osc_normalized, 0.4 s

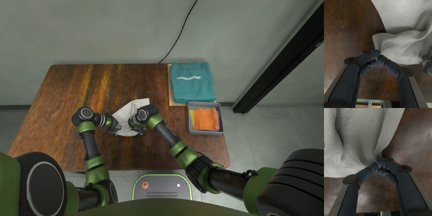R 425 135 18, 0 -1 -100, 4 -100 1, 0, tips 0 -7 146, 12 6 147, -12 4 147. L 416 278 41, 6 -4 -100, 10 -99 4, 0, tips 0 7 145, 12 -5 147, -12 -4 147. Base. Head 0 60. Camera 98 1 859, 50 0 -87, 0 -100 0

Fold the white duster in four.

[-0.027, -0.036, 0.191, 0.042, -0.064, -0.099, 1.00, 0.000, 0.000, 0.000, 0.000, 0.000, 0.000, 0.000, 0.000, 0.000, -0.020, -0.013, 0.149, -0.002, -0.021, 0.039, 1.00, 0.000, 0.000, 0.000, 0.000, 0.000, 0.000, 0.000, 0.000, 0.000, 0.000, 0.000, 0.000, 0.000, 0.000]
